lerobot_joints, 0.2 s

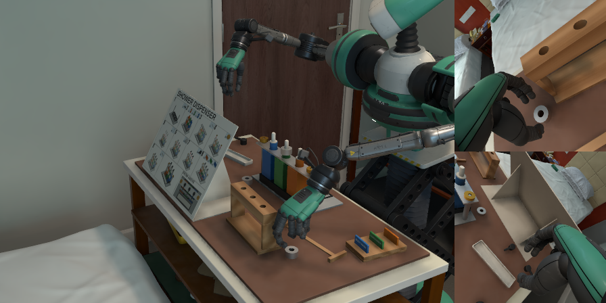R joints -42 80 71 115 101 -75 -13, 420 -389 1056, 0 0 -100, 86 50 0, 37, tips 15 21 124, 24 73 125, 6 73 125, -10 40 67, -21 39 60. L joints 110 54 -119 99 59 -48 63, 592 242 880, 0 0 -100, -100 -4 0, 44, tips 15 -17 124, 23 -77 125, 6 -76 125, -10 -40 66, -21 -39 59. Torso joints 238. Base. Camera 1271 1227 1627, -42 -82 -40, -89 46 -1
{"right_j1.pos": -42.4, "right_j2.pos": 79.6, "right_j3.pos": 70.6, "right_j4.pos": 115.2, "right_j5.pos": 101.1, "right_j6.pos": -74.7, "right_j7.pos": -13.3, "right_grip.pos": 38, "right_thumb_x.pos": 15.0, "right_thumb_y.pos": 21.0, "right_thumb_z.pos": 124.5, "right_index_x.pos": 23.6, "right_index_y.pos": 72.7, "right_index_z.pos": 125.4, "right_middle_x.pos": 6.5, "right_middle_y.pos": 72.9, "right_middle_z.pos": 125.2, "right_ring_x.pos": -9.9, "right_ring_y.pos": 40.0, "right_ring_z.pos": 66.6, "right_little_x.pos": -21.0, "right_little_y.pos": 39.0, "right_little_z.pos": 59.8, "left_j1.pos": 109.7, "left_j2.pos": 54.0, "left_j3.pos": -118.6, "left_j4.pos": 99.3, "left_j5.pos": 59.5, "left_j6.pos": -47.9, "left_j7.pos": 63.4, "left_grip.pos": 46, "left_thumb_x.pos": 15.0, "left_thumb_y.pos": -17.1, "left_thumb_z.pos": 124.0, "left_index_x.pos": 23.5, "left_index_y.pos": -76.7, "left_index_z.pos": 125.4, "left_middle_x.pos": 6.1, "left_middle_y.pos": -76.2, "left_middle_z.pos": 125.4, "left_ring_x.pos": -9.6, "left_ring_y.pos": -40.2, "left_ring_z.pos": 66.1, "left_little_x.pos": -21.3, "left_little_y.pos": -38.8, "left_little_z.pos": 59.2, "t1.pos": 237.8, "forward.pos": 0.0, "left.pos": 0.0, "turn_left.pos": 0.0}

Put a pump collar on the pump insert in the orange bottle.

{"right_j1.pos": -42.5, "right_j2.pos": 79.6, "right_j3.pos": 70.6, "right_j4.pos": 115.1, "right_j5.pos": 101.1, "right_j6.pos": -74.7, "right_j7.pos": -13.3, "right_grip.pos": 38, "right_thumb_x.pos": 15.1, "right_thumb_y.pos": 20.9, "right_thumb_z.pos": 124.5, "right_index_x.pos": 23.8, "right_index_y.pos": 72.8, "right_index_z.pos": 124.6, "right_middle_x.pos": 6.5, "right_middle_y.pos": 72.1, "right_middle_z.pos": 125.4, "right_ring_x.pos": -10.8, "right_ring_y.pos": 40.1, "right_ring_z.pos": 66.2, "right_little_x.pos": -21.6, "right_little_y.pos": 38.6, "right_little_z.pos": 59.7, "left_j1.pos": 109.0, "left_j2.pos": 53.8, "left_j3.pos": -118.6, "left_j4.pos": 98.9, "left_j5.pos": 58.9, "left_j6.pos": -47.5, "left_j7.pos": 63.7, "left_grip.pos": 46, "left_thumb_x.pos": 15.5, "left_thumb_y.pos": -17.5, "left_thumb_z.pos": 124.0, "left_index_x.pos": 23.5, "left_index_y.pos": -76.8, "left_index_z.pos": 125.4, "left_middle_x.pos": 6.8, "left_middle_y.pos": -76.3, "left_middle_z.pos": 125.3, "left_ring_x.pos": -9.6, "left_ring_y.pos": -40.3, "left_ring_z.pos": 65.4, "left_little_x.pos": -21.1, "left_little_y.pos": -38.8, "left_little_z.pos": 59.2, "t1.pos": 237.8, "forward.pos": 0.1, "left.pos": -0.2, "turn_left.pos": 0.0}
